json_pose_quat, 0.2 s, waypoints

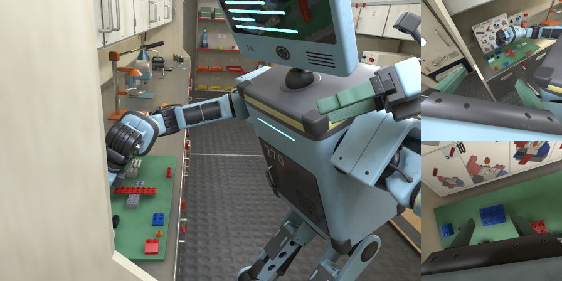R 615 -154 59, 40 -18 -90, -40 -92 1, 77. L 253 262 417, 64 -58 -50, -77 -53 -36, 110. Base. Camera 619 610 551, -38 -84 -39, -92 39 5
{"right": {"position": [0.615, -0.154, 0.059], "rotation": [0.048, 0.955, -0.196, 0.217], "gripper": 0.077}, "left": {"position": [0.253, 0.262, 0.417], "rotation": [0.078, 0.722, -0.480, 0.492], "gripper": 0.110}, "base": [0.000, 0.000, 0.000]}

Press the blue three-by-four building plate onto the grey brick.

{"right": {"position": [0.617, -0.155, 0.054], "rotation": [0.048, 0.955, -0.195, 0.219]}, "left": {"position": [0.252, 0.262, 0.417]}}
